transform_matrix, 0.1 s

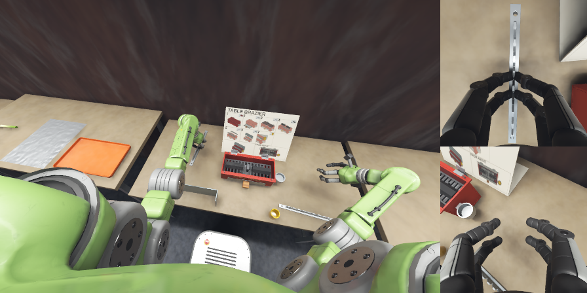R 514 -438 160, 48 33 -81, 56 -83 0, 43, tips 18 -30 147, 18 29 146, -18 30 146, -18 -29 146. L 614 242 77, 22 -2 -97, -10 -99 0, 0, tips 18 6 145, 18 -7 145, -18 -6 145, -18 6 145. Base. Camera 105 12 817, 57 11 -81, 18 -98 0
right matrix: 0.673 0.564 0.478 0.514 0.459 -0.825 0.328 -0.438 0.580 -0.002 -0.815 0.160; gripper: 0.043; thumb: 0.018 -0.030 0.147; index: 0.018 0.029 0.146; middle: -0.018 0.030 0.146; ring: -0.018 -0.029 0.146
left matrix: 0.969 -0.105 0.225 0.614 -0.102 -0.994 -0.024 0.242 0.226 0.000 -0.974 0.077; gripper: 0.000; thumb: 0.018 0.006 0.145; index: 0.018 -0.007 0.145; middle: -0.018 -0.006 0.145; ring: -0.018 0.006 0.145
base: 0.000 0.000 0.000

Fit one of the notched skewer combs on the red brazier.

right matrix: 0.673 0.564 0.478 0.514 0.459 -0.826 0.328 -0.438 0.580 -0.002 -0.815 0.160
left matrix: 0.946 -0.242 0.217 0.614 -0.238 -0.970 -0.046 0.241 0.222 -0.008 -0.975 0.127; thumb: 0.018 -0.026 0.122; index: 0.018 0.037 0.109; middle: -0.018 0.038 0.109; ring: -0.018 -0.038 0.108
